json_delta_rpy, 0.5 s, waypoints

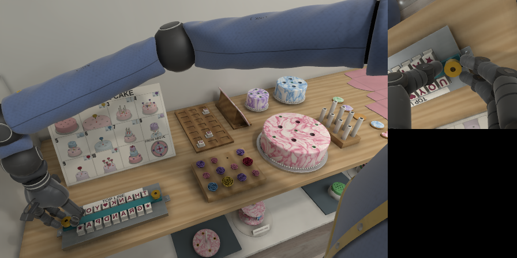R 797 189 909, 0 0 -100, 91 42 0, 28, tips 0 -28 176, 15 22 178, -15 23 178. Camera 244 271 1563, 46 -62 -64, -82 -57 -3

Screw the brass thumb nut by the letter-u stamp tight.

{"arm": {"position": {"x": 1.3, "y": -0.7, "z": 0.8}, "rotation": {"roll": 0.1, "pitch": -0.1, "yaw": 58.6}, "grip": 0.21, "thumb": {"thumb_x": 0.0, "thumb_y": -1.2, "thumb_z": -0.1}, "index": {"index_x": 0.0, "index_y": 5.6, "index_z": 0.0}, "middle": {"middle_x": 0.0, "middle_y": 3.4, "middle_z": 0.0}}}
